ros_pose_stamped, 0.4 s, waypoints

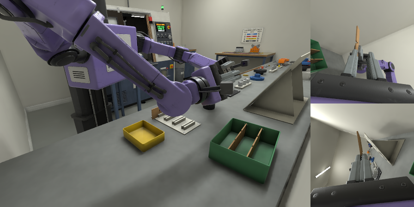R 599 -103 1092, 62 78 12, 43 -20 -88, 2. L 595 -9 1096, 21 -96 21, -54 6 84, 24. Base. Camera 574 -590 1196, -39 84 -38, 91 41 -3
right_pose: {position: {x: 0.5990, y: -0.1026, z: 1.0924}, orientation: {x: -0.659, y: 0.063, z: -0.407, w: 0.629}}
right_gripper: {position: 0.0020}
left_pose: {position: {x: 0.5948, y: -0.0087, z: 1.0957}, orientation: {x: 0.622, y: -0.102, z: 0.286, w: 0.722}}
left_gripper: {position: 0.0240}
base: {forward: 0.0000, left: 0.0000, turn_left: 0.000}

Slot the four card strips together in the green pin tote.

right_pose: {position: {x: 0.6258, y: -0.1013, z: 1.0634}, orientation: {x: -0.821, y: 0.109, z: -0.365, w: 0.425}}
right_gripper: {position: 0.0000}
left_pose: {position: {x: 0.5202, y: 0.0037, z: 1.0682}, orientation: {x: 0.648, y: -0.341, z: 0.262, w: 0.628}}
base: {forward: -0.0007, left: 0.0000, turn_left: -0.001}
